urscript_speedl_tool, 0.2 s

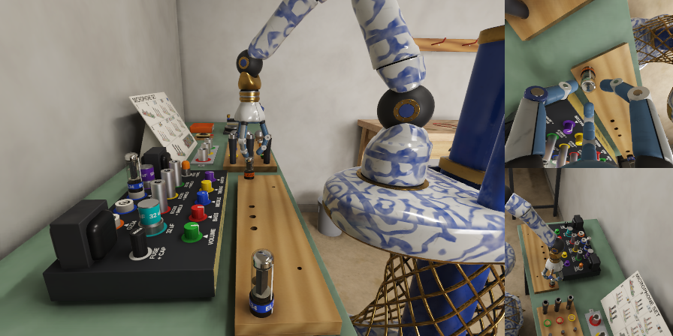R -6 203 769, 1 100 0, 61 -1 -79, 40, tips 0 -27 146, 24 14 147, -24 14 147. Base. Camera 318, 0 32 95, 100 -1 0

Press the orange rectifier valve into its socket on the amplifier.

speedl(in_tool([0.000, -0.004, 0.058, 0.00, 0.00, 0.00]), a=5)
rq_move(184)
set_thumb([0.000, 0.000, 0.000])
set_index([0.000, 0.000, 0.000])
set_middle([0.000, 0.000, 0.000])
set_base([0.000, 0.000, 0.00])
